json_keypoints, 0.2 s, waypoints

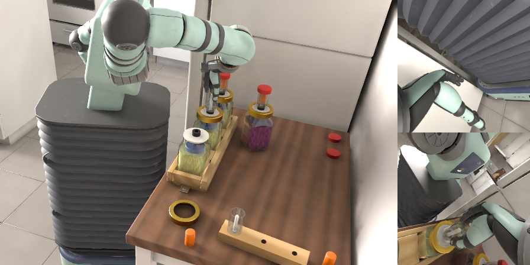R 307 -250 1018, 0 0 -100, -24 97 0, 37, tips 12 14 105, 18 63 106, 3 63 106. L 53 285 513, 0 0 -100, -65 76 0, 81, tips 13 10 103, 18 -89 104, 3 -89 105. Base. Camera 183 -1212 1521, 9 83 -55, 100 -5 8
{"right": {"points": [307.2, -250.1, 1138.3, 314.0, -277.4, 1018.2, 300.2, -222.1, 1018.4], "thumb": [12.3, 13.6, 104.9], "index": [17.8, 63.4, 105.8], "middle": [3.0, 63.1, 105.8]}, "left": {"points": [52.6, 285.1, 633.0, 20.2, 323.4, 512.9, 85.2, 246.6, 513.1], "thumb": [12.7, 10.3, 103.3], "index": [17.8, -89.0, 104.3], "middle": [3.4, -89.5, 105.3]}, "base": [0.0, 0.0, 0.000]}

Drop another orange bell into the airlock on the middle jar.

{"right": {"points": [306.8, -252.8, 1160.0, 314.8, -285.8, 1040.0, 298.6, -219.3, 1040.1], "thumb": [12.3, 8.2, 104.9], "index": [17.8, 69.8, 105.7], "middle": [3.0, 69.5, 105.8]}, "left": {"points": [53.3, 285.7, 633.5, 20.6, 323.5, 513.3, 86.0, 247.0, 513.6]}, "base": [0.0, 0.2, 0.000]}
